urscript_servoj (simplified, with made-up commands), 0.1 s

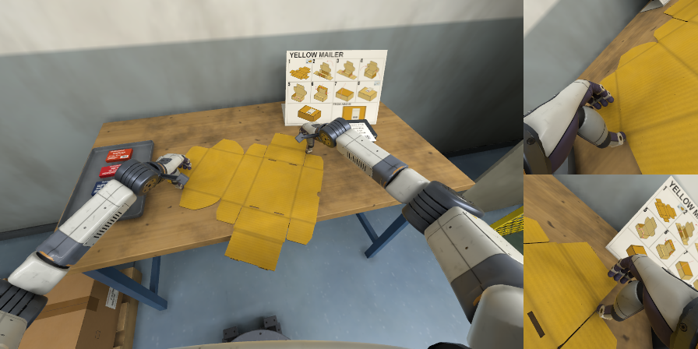R joints 58 27 -60 59 39 -38 25, 776 -199 24, 24 4 -97, 95 18 25, 58, tips 15 11 125, 21 84 126, 4 84 125, -12 85 122, -27 84 111. L joints 26 43 -33 101 27 -53 30, 618 252 24, 24 -4 -97, -96 15 -24, 61, tips 16 -8 124, 21 -84 126, 4 -84 125, -12 -85 122, -27 -84 111. Torso joints 671. Base. Head -2 49. Camera 127 -3 580, 66 -2 -75, -3 -100 0
right: servoj([1.0114, 0.4706, -1.0479, 1.0378, 0.6889, -0.6691, 0.4359])
right: rq_move(101)
right: set_thumb([0.015, 0.011, 0.125])
right: set_index([0.021, 0.084, 0.126])
right: set_middle([0.004, 0.084, 0.125])
right: set_ring([-0.012, 0.085, 0.122])
right: set_little([-0.027, 0.084, 0.111])
left: servoj([0.4559, 0.7508, -0.5837, 1.7713, 0.4719, -0.9207, 0.5181])
left: rq_move(92)
left: set_thumb([0.016, -0.008, 0.124])
left: set_index([0.021, -0.084, 0.126])
left: set_middle([0.004, -0.084, 0.125])
left: set_ring([-0.012, -0.085, 0.122])
left: set_little([-0.027, -0.084, 0.111])
set_torso([0.671])
set_base([0.000, 0.000, 0.0000])
set_head([-0.0328, 0.8496])

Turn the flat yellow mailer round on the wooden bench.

right: servoj([0.9203, 0.6015, -1.0199, 1.2776, 0.6177, -0.7314, 0.5423])
right: rq_move(91)
right: set_thumb([0.016, 0.008, 0.124])
right: set_index([0.021, 0.085, 0.126])
right: set_middle([0.004, 0.083, 0.125])
right: set_little([-0.028, 0.087, 0.110])
left: servoj([0.5206, 0.7100, -0.6017, 1.6690, 0.4950, -0.9023, 0.4712])
left: rq_move(98)
left: set_thumb([0.015, -0.011, 0.124])
left: set_little([-0.028, -0.087, 0.110])
